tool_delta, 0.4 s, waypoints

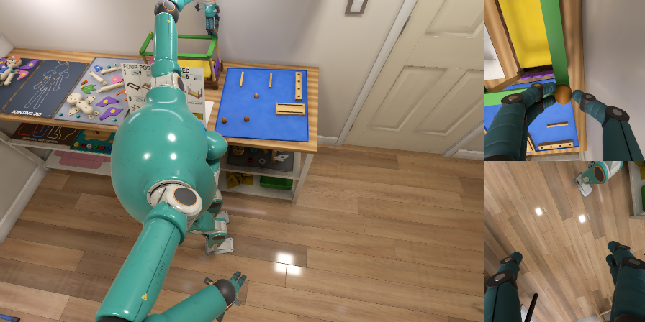R -90 960 29, 1 100 1, 49 -1 87, 126, tips 0 -75 146, 12 74 147, -12 74 147. L -188 775 1267, 1 100 0, 33 0 94, 24, tips 0 21 145, 12 -20 146, -12 -20 147. Base. Camera 1024, -5 86 51, 100 5 0

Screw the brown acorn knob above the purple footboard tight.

Ri500500500m500500500 L501499500500500394505t500502500i500498500m500498500 B500500500
